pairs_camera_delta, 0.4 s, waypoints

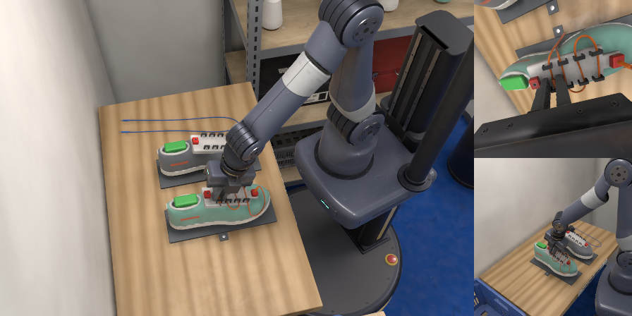R -44 93 1280, -29 59 76, 93 -1 36, 12. Base. Camera 1239, 0 -56 -83

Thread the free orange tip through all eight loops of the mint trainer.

position x=+7 y=-11 z=-16 rotation rx=-0.4 ry=+0.3 rz=-0.2 grip=+1 | base forward=+0 left=+0 turn_left=+0.0
